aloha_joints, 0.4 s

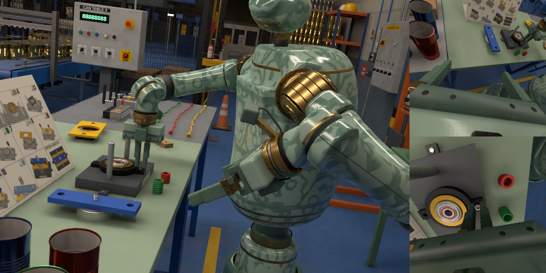R joints 77 24 -80 109 -148 120 146, 410 -62 62, 0 0 -100, -97 25 0, 11. L joints -39 49 73 119 -95 99 -68, 309 462 215, 59 -55 -59, -60 -79 14, 110. Torso joints 324. Base. Camera 466 1118 470, -19 -95 -25, -98 16 13
[-0.681, 0.857, 1.277, 2.076, -1.665, 1.733, -1.179, 1.00, 1.347, 0.420, -1.405, 1.911, -2.584, 2.091, 2.552, 0.10, 0.324, 0.000, 0.000, 0.000]

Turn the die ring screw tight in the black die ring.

[-0.681, 0.857, 1.276, 2.076, -1.666, 1.733, -1.179, 1.00, 1.348, 0.419, -1.402, 1.904, -2.582, 2.093, 2.555, 0.23, 0.324, 0.000, 0.000, 0.000]
